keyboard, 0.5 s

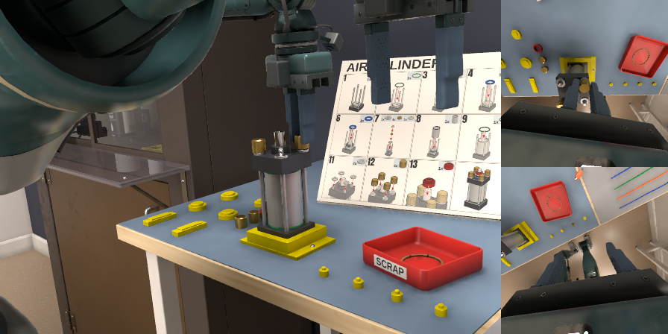R 158 59 529, 1 100 0, 49 0 -87, 78. L 67 136 791, 0 100 1, 48 1 -88, 20. Base. Camera 310, -2 22 97, 100 8 0

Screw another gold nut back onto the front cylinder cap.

L> w1 e36 z15
